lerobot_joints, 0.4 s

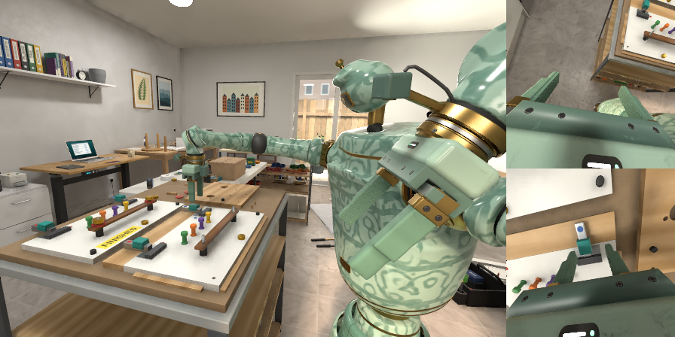R joints 108 40 -88 76 131 -118 97, 608 -278 97, 0 0 -100, -37 -93 0, 52. L joints 149 100 -88 134 146 -115 55, 369 372 254, 54 -22 -81, -38 -92 -1, 110. Torso joints 226. Base. Camera 520 610 376, -13 -97 -20, -99 13 2
{"right_j1.pos": 107.5, "right_j2.pos": 40.4, "right_j3.pos": -87.6, "right_j4.pos": 76.1, "right_j5.pos": 131.4, "right_j6.pos": -117.9, "right_j7.pos": 97.3, "right_grip.pos": 47, "left_j1.pos": 149.0, "left_j2.pos": 100.1, "left_j3.pos": -88.5, "left_j4.pos": 134.1, "left_j5.pos": 146.2, "left_j6.pos": -114.8, "left_j7.pos": 55.4, "left_grip.pos": 100, "t1.pos": 226.4, "forward.pos": 0.0, "left.pos": 0.0, "turn_left.pos": 0.0}

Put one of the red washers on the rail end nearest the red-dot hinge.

{"right_j1.pos": 107.9, "right_j2.pos": 48.8, "right_j3.pos": -87.0, "right_j4.pos": 82.7, "right_j5.pos": 132.6, "right_j6.pos": -119.9, "right_j7.pos": 93.4, "right_grip.pos": 47, "left_j1.pos": 148.9, "left_j2.pos": 100.2, "left_j3.pos": -88.6, "left_j4.pos": 134.1, "left_j5.pos": 146.1, "left_j6.pos": -114.7, "left_j7.pos": 55.2, "left_grip.pos": 100, "t1.pos": 226.3, "forward.pos": 0.1, "left.pos": 0.1, "turn_left.pos": 0.0}
